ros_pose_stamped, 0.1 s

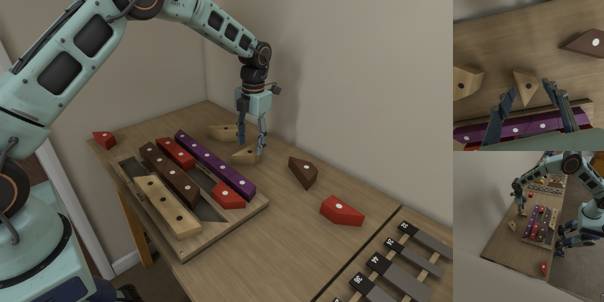R 629 78 70, -2 0 -100, 7 -100 0, 71. Base. Camera 137 -432 537, 50 65 -57, 78 -62 -3
pose: {position: {x: 0.6289, y: 0.0782, z: 0.0701}, orientation: {x: 0.999, y: 0.034, z: -0.009, w: 0.002}}
gripper: {position: 0.0710}
base: {forward: 0.0000, left: 0.0000, turn_left: 0.000}

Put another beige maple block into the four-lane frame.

pose: {position: {x: 0.6289, y: 0.0782, z: 0.0636}, orientation: {x: 0.999, y: 0.034, z: -0.008, w: 0.000}}
base: {forward: 0.0002, left: 0.0002, turn_left: 0.000}
